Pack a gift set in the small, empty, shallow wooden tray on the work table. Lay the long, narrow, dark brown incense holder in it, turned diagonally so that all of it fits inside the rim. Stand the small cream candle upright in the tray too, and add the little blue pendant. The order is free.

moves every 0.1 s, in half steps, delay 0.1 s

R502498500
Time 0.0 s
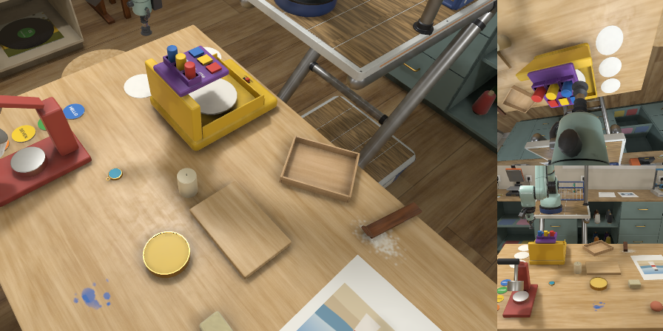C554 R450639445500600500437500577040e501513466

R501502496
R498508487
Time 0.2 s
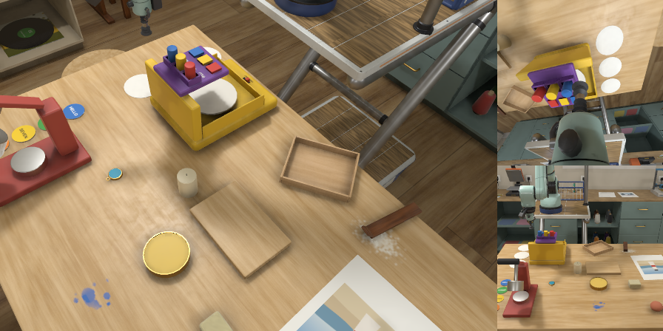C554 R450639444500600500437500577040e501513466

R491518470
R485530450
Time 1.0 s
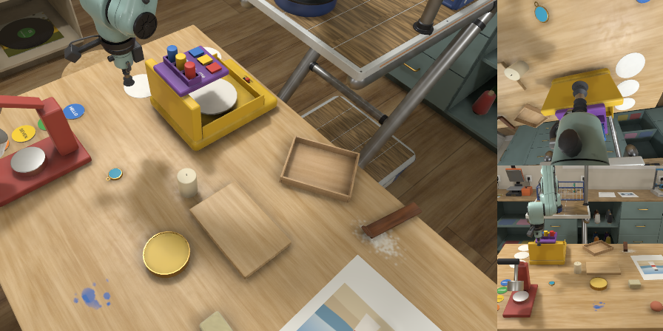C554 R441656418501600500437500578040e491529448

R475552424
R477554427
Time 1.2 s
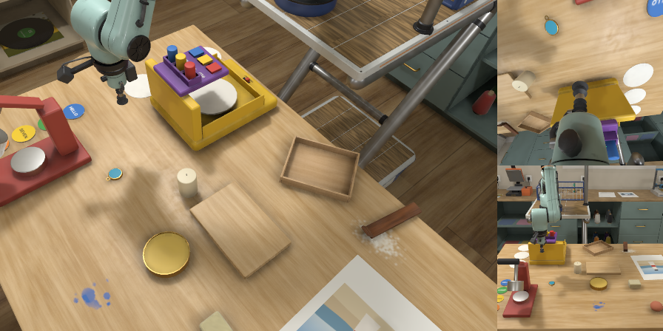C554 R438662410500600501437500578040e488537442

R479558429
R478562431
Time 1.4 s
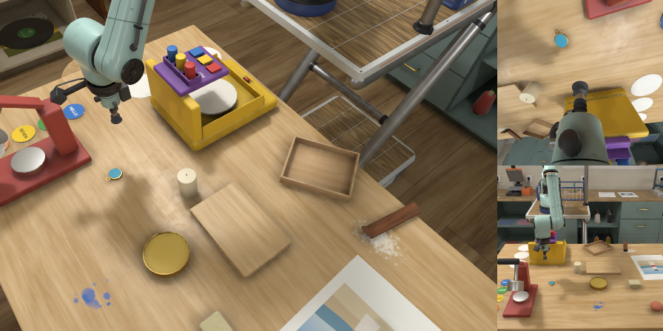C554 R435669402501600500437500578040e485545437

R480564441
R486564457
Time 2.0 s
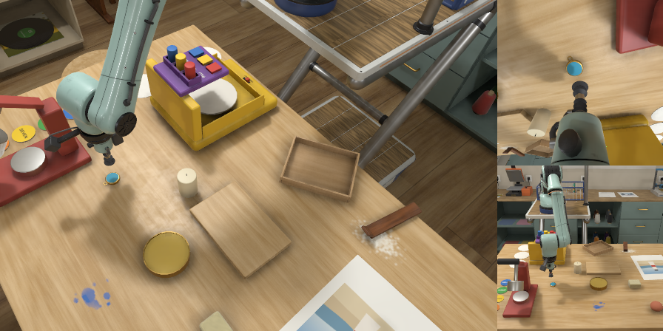C554 R431687389500600500437500578040e481566427

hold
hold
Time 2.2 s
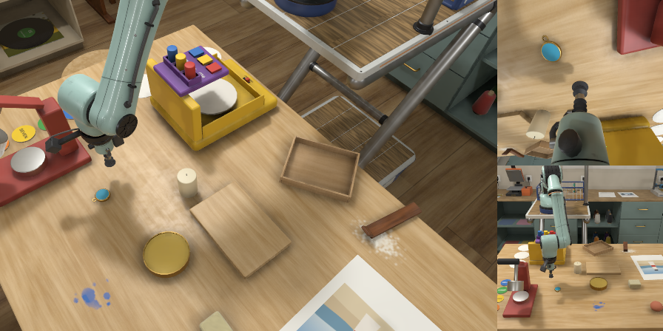C554 R431687389500600500437500577040e480567427

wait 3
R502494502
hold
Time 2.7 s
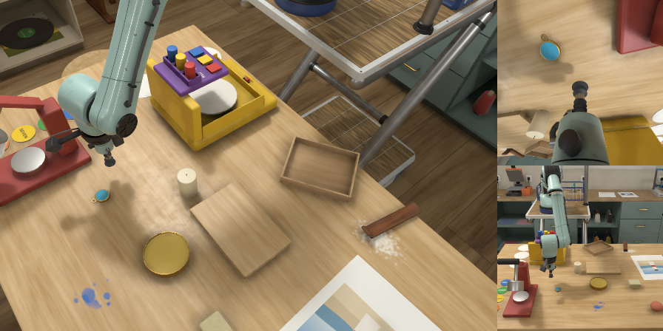C554 R431687389500600500437500577040e480567427

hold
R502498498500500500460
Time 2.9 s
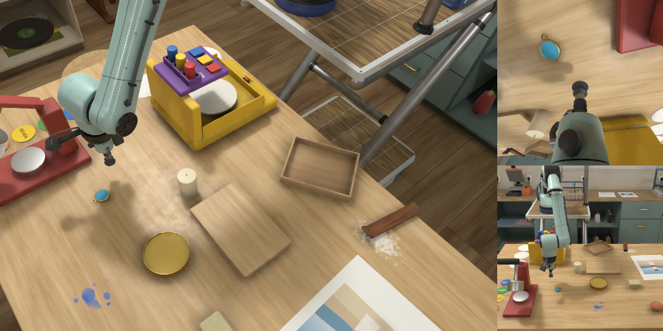C554 R431687389500600500437500578040e481566427

R500498490
R496498477
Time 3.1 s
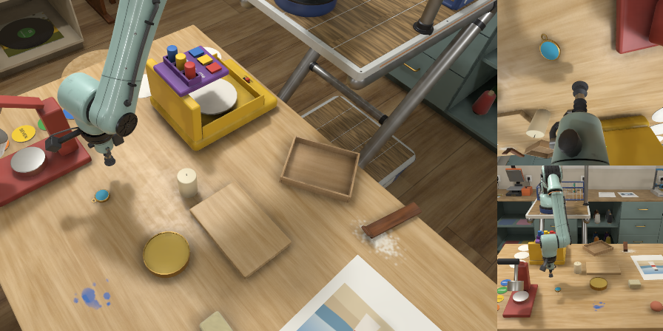C554 R431687389500600500437500578040e481567427

R488500453
R484504434
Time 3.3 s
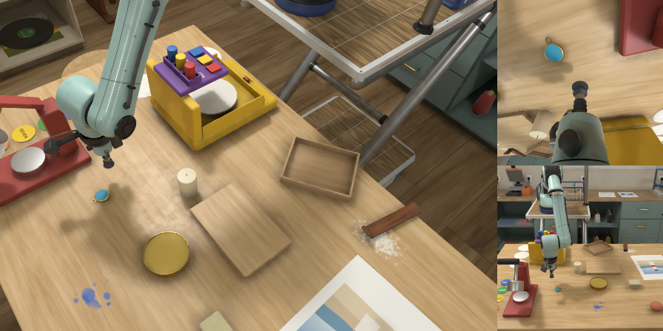C554 R431687387500600500437500577000e481568426

R488526443
R491546460
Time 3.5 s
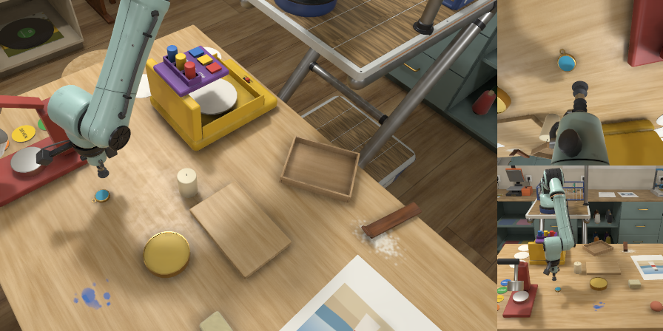C554 R429687379500600500437500578000e481574424

R495544481
R501532494
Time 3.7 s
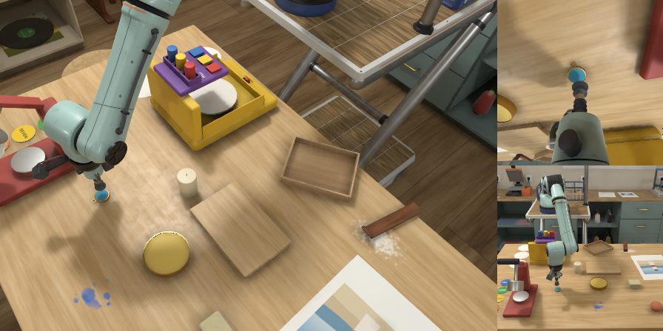C554 R427693374500600500437500578000e480582422

R502520500
R502514502
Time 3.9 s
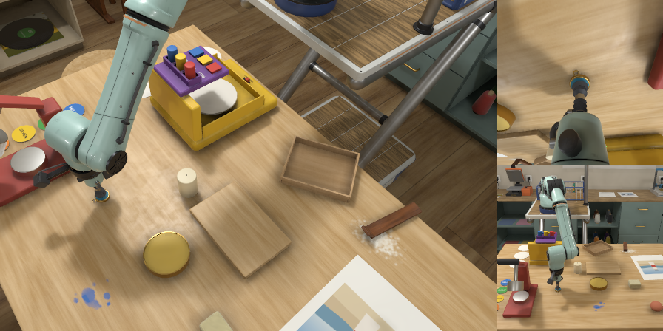C554 R427697373500600500437500578000e480586422

R500506502
R500504502
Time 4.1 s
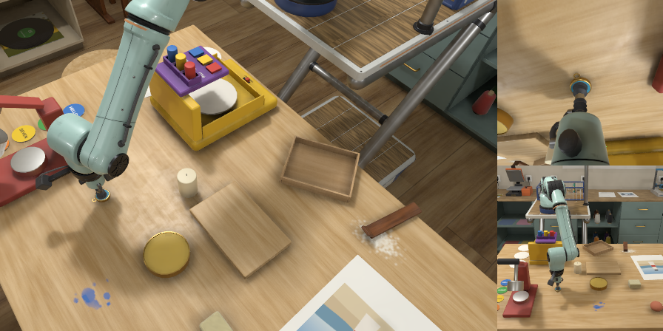C554 R427698374500600500437500578000e480587422

R500498502
R500488502
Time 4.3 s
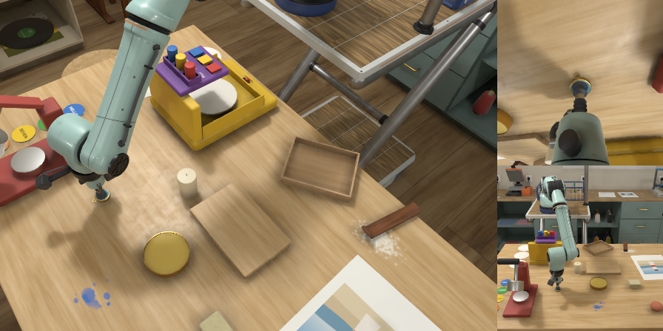C554 R427698374500600500437500578000e480587422

R502464500
R504446501
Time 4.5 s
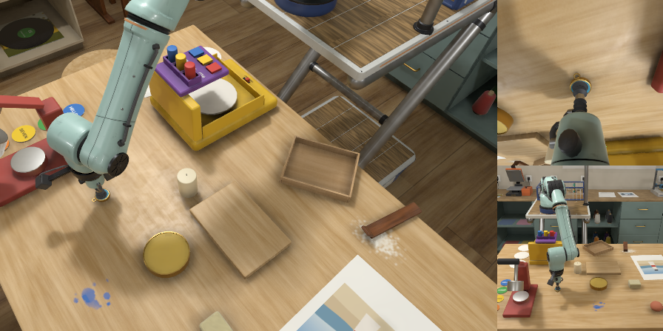C554 R427697374500600500437500578000e480586422

R515444505
R527452509
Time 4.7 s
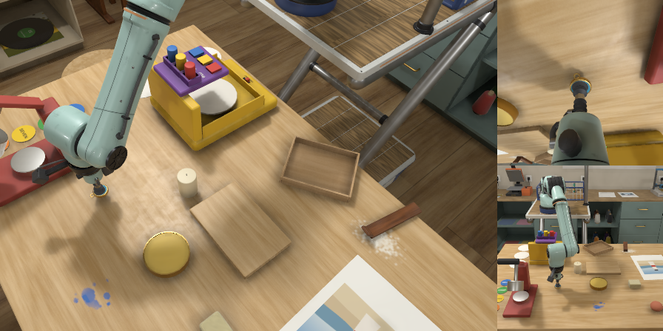C554 R427691374500600500437500578000e481581422

R529472509
R523490508
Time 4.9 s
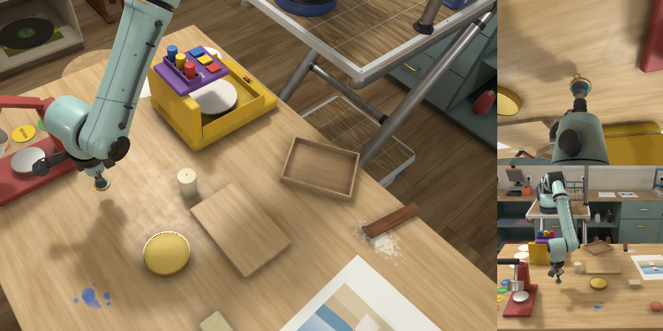C554 R430686374500600500437500577000e483575422

R513496505
hold
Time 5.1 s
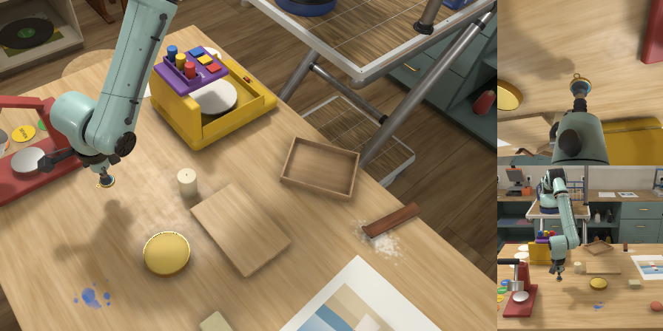C554 R433685375500600500437500578000e484572422

hold
hold
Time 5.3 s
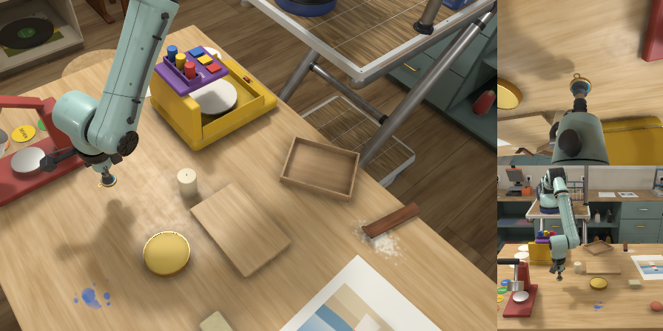C554 R433685375500600500437500578000e484572422

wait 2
R502500498
hold
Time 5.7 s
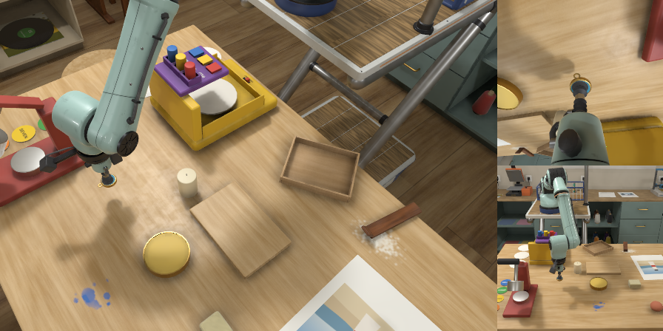C554 R433685375500600500437500578000e484572422

R500498500
hold
hold
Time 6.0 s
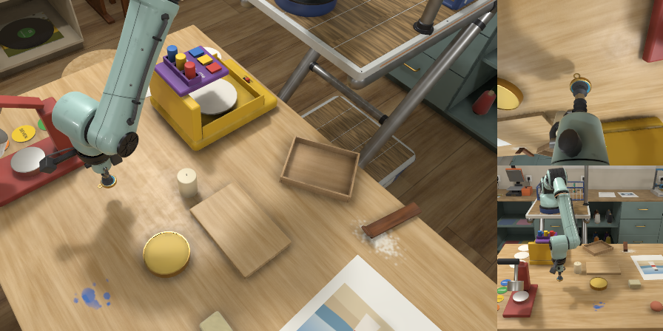C554 R433685375500600500437500578000e484572422

R513494506
R530490514
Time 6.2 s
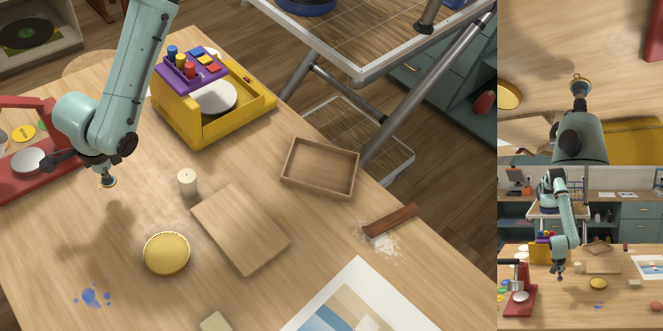C554 R433685375500600500437500578000e484572422

R553484524
R571478534
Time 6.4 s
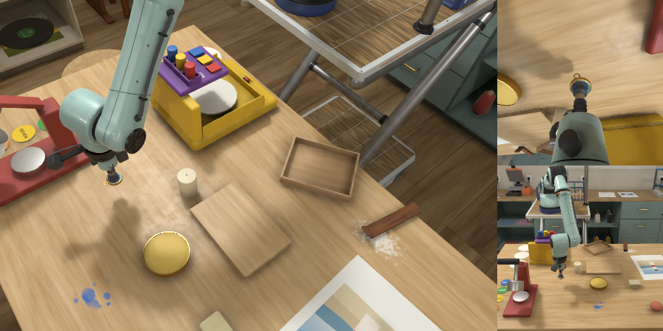C554 R438684377500600500437500577000e486569422

R584474540
R594474544
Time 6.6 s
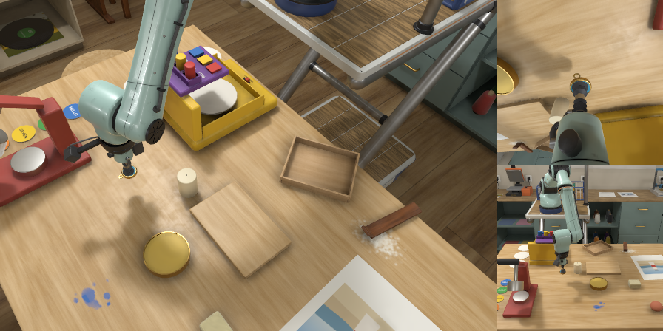C554 R446682381500600500437500578000e490562422

R598478543
R598484541
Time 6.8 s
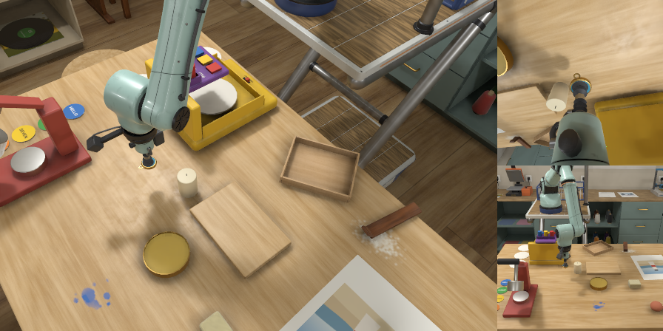C554 R457679386500600499437500577000e496554422

R601494537
R601502535
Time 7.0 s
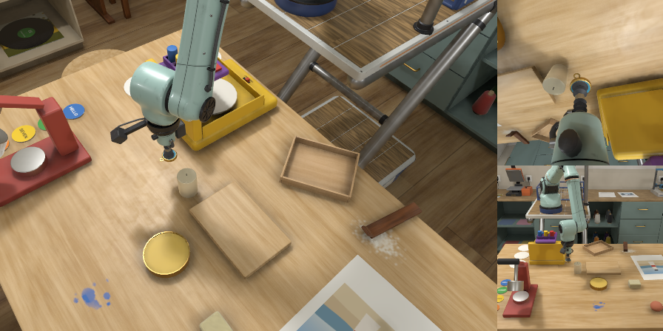C554 R468678390500600500437500577000e502548422

R602508531
R602514529
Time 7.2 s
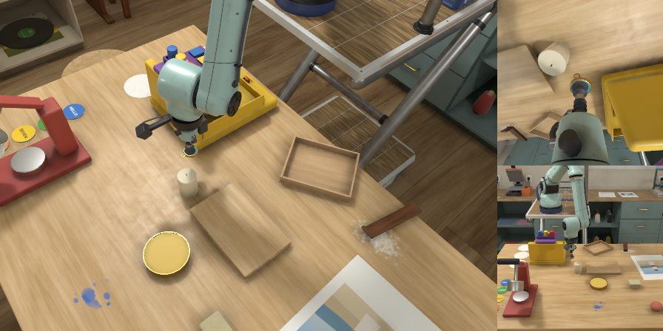C554 R480679393500600500437500578000e509545420

R603516527
R603516527
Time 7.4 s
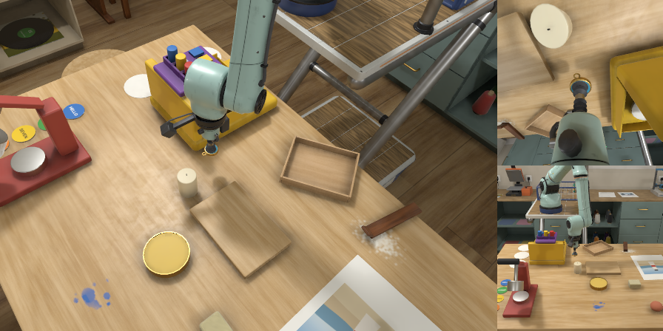C554 R491681396500600500437500578000e517544418

R603514527
R603510525
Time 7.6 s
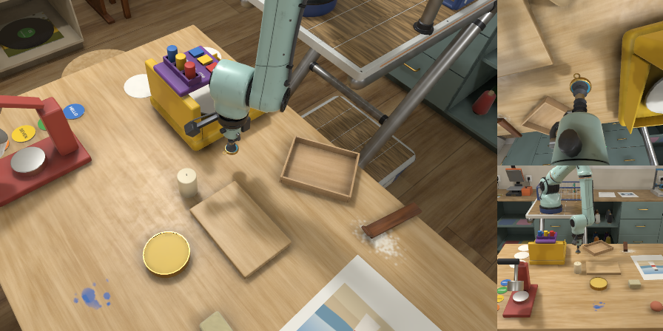C554 R503683399500600500437500578000e524544416

R604508521
R606506522
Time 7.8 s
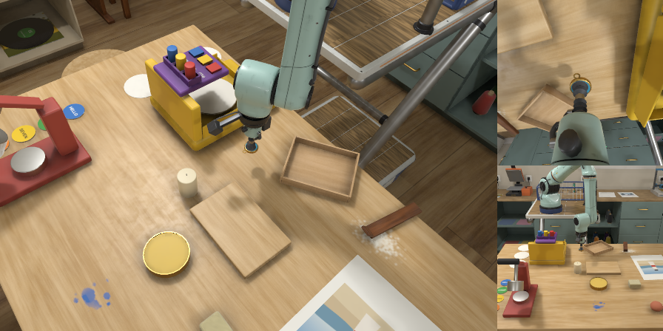C554 R514684402500600500437500578000e533544415

R606506522
R604508519
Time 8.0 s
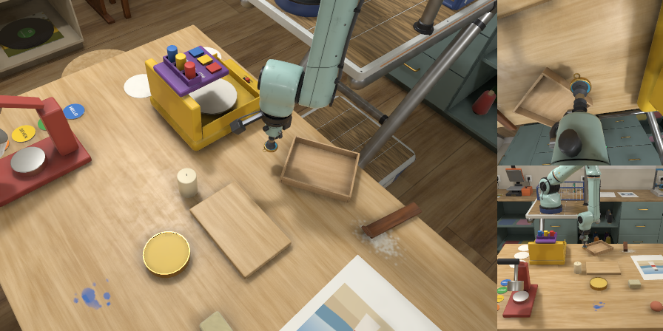C554 R529685404500600500437500578000e547544413

R596522518
R582536517
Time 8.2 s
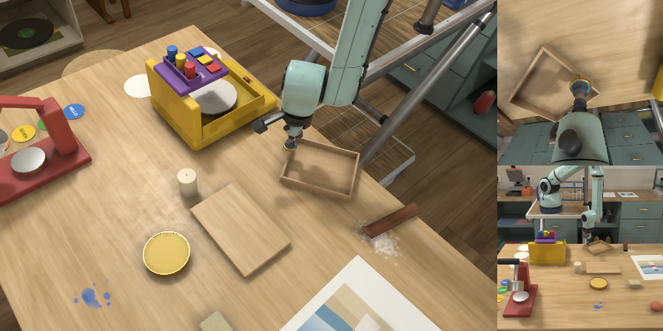C554 R538686406500600500437500578000e552544413

R549544509
R518542503
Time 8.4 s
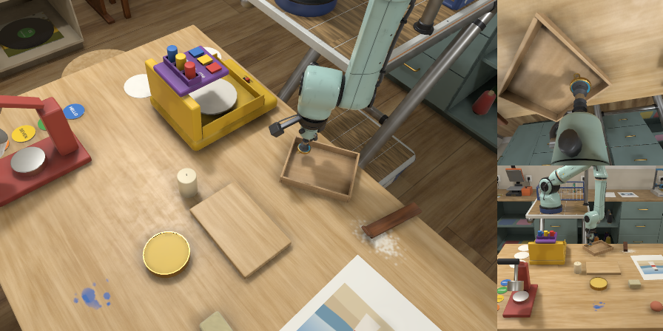C554 R546691407500600500437500578000e560548412

R504532501
R500520502
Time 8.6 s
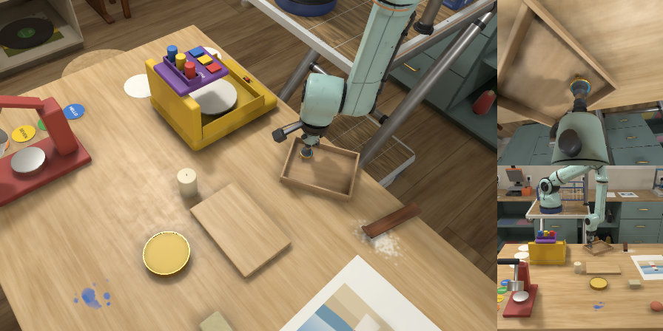C554 R547695407500600500437500578000e561553410

hold
R500504502
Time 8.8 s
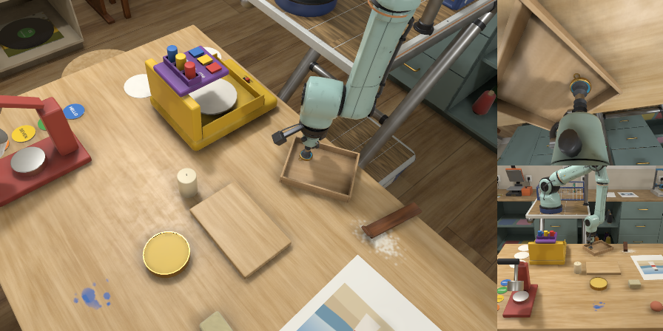C554 R547697407500600500437500578000e561555409

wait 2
R500502502500500500530
hold
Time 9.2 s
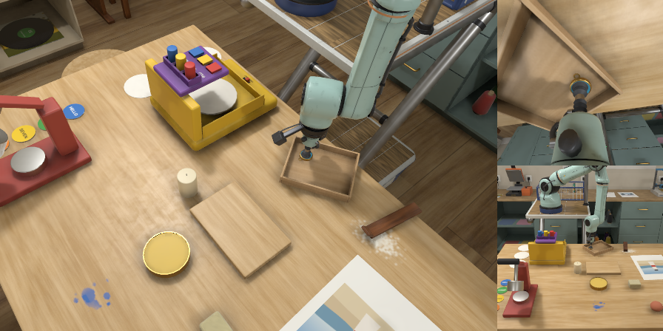C554 R547697407500600500437500578000e561555408

hold
hold
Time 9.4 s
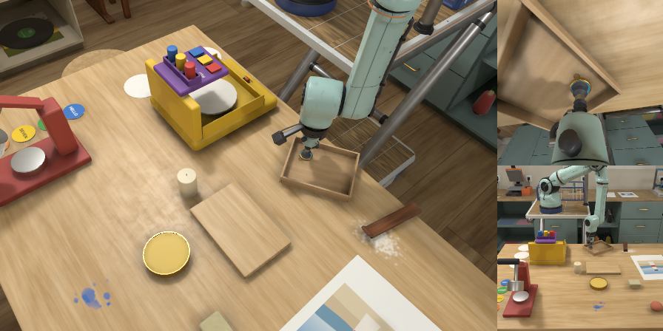C554 R547697407500600500437500578040e561555408

hold
hold
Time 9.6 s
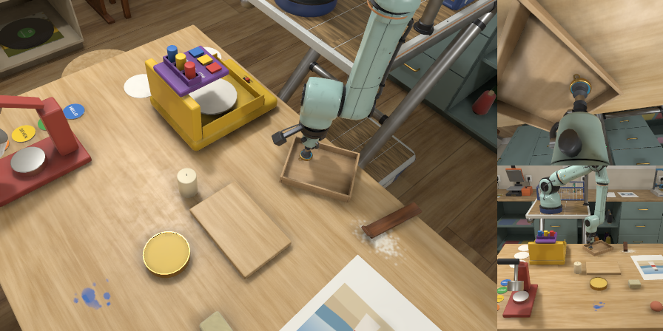C554 R547697407500600500437500578040e561556408

R500494500
R500482502
R505466497
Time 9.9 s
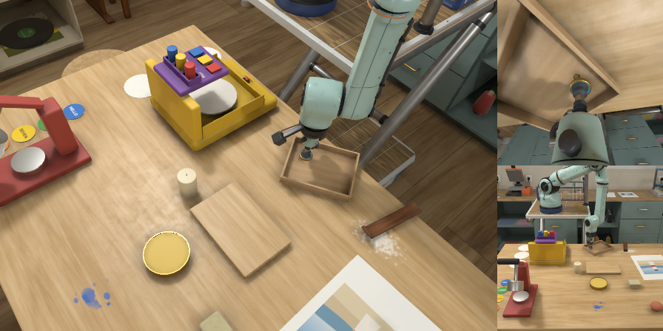C554 R547697407500600500437500578040e561555409

R514446488
R534446470
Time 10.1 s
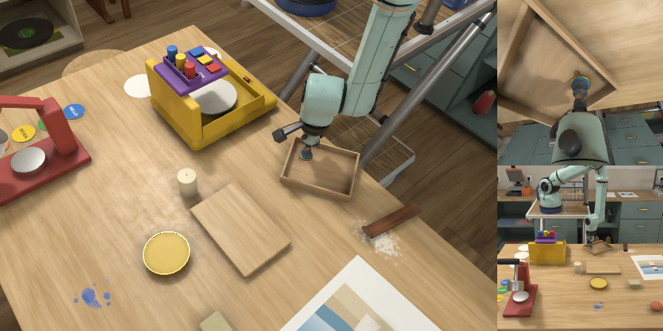C554 R547693407500600500437500578040e561552410

R559462446
R572480432
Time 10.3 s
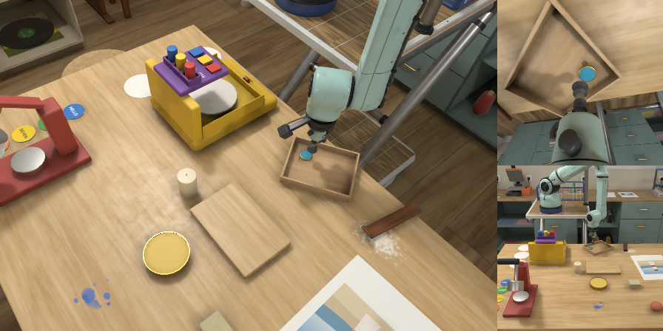C554 R551687403500600500437500577040e566546414

R576492429
R577500427
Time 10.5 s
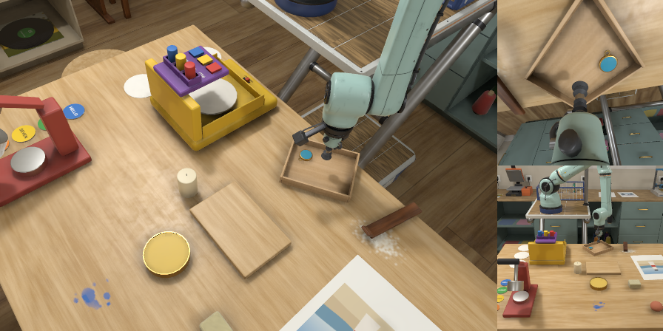C554 R558685396500600500437500578040e574546417

R579500427
R576502429e546530504
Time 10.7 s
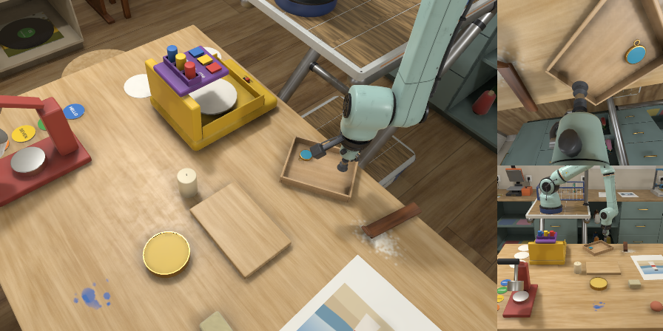C554 R567685387500600500437500578040e581549418

R576502429e538534501
R572502430
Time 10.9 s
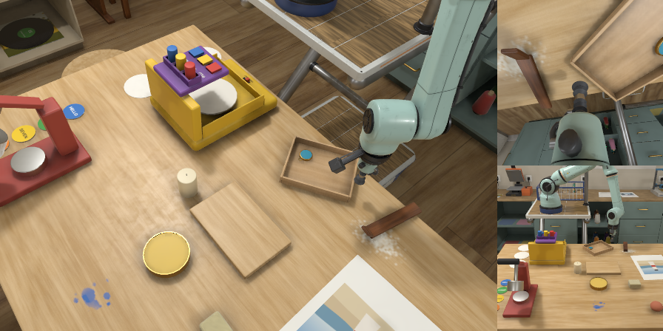C554 R575685379500600500437500578040e587552418

R569500435
R554500449
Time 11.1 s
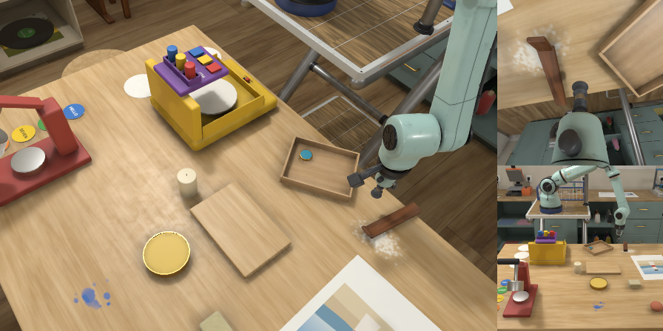C554 R584686370500600500437500578040e591556418

R536500468
R517498483
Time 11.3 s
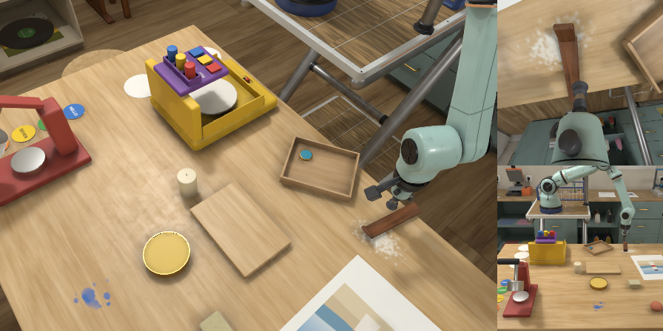C554 R590686364500600500437500578040e594560418

R507496495
R502498502
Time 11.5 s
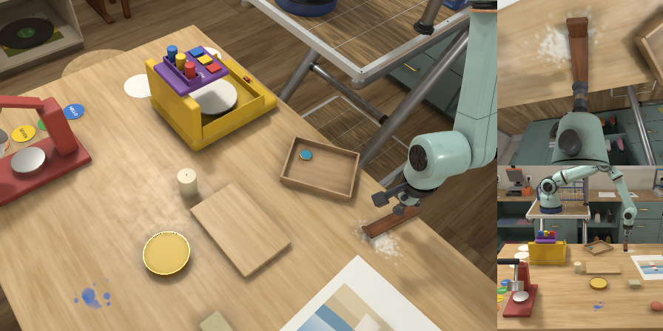C554 R592686362500600500437500578040e595562418

hold
hold
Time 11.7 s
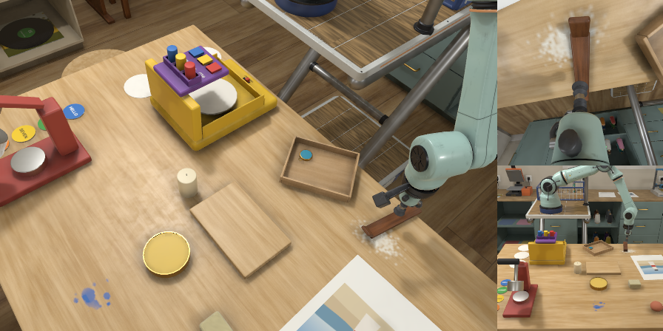C554 R593686362500600500437500578040e595562418

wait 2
R497496504
hold
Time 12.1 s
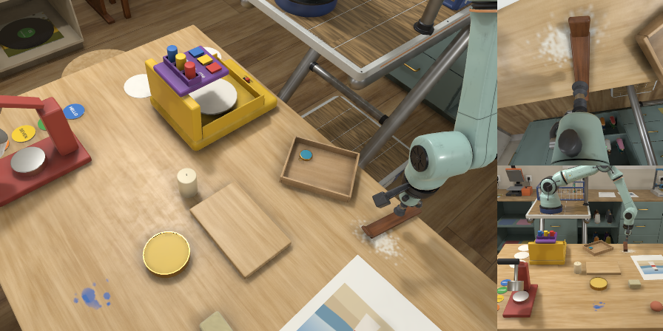C554 R593686362500600500437500578040e595562418

hold
hold
R499508504500500500460
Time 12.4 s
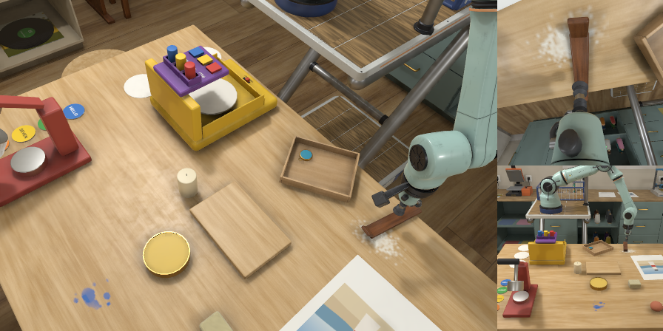C554 R592686362500600500437500578040e594561418

R497520504
R498532502
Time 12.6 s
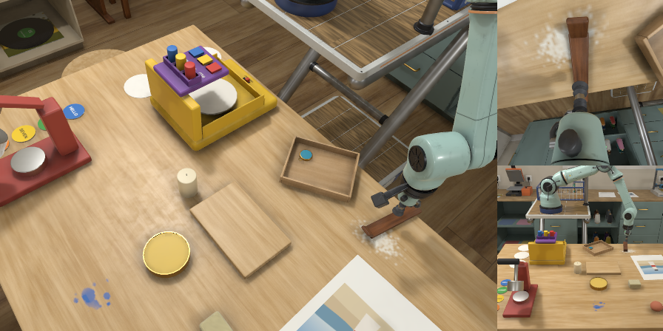C554 R592688362500600500437500578040e595562418

R498542502
R498536502
